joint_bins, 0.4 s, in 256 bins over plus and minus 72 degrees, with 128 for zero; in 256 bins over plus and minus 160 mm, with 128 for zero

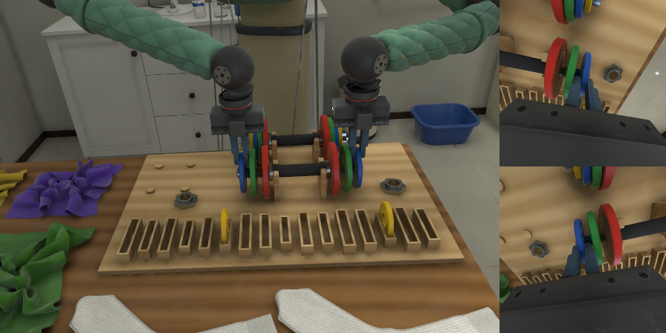R joints 74 12 -102 88 -106 74 -116, 717 149 115, 0 0 -100, -27 96 0, 10. L joints 21 54 -34 111 55 -94 53, 646 394 117, 0 0 -100, -28 96 0, 10. Torso joints 855. Camera 1484 443 613, -79 -29 -54, -30 95 -7

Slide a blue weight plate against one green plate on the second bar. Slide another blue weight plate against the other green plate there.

128 126 128 127 128 128 129 58 129 126 127 128 126 128 129 58 128
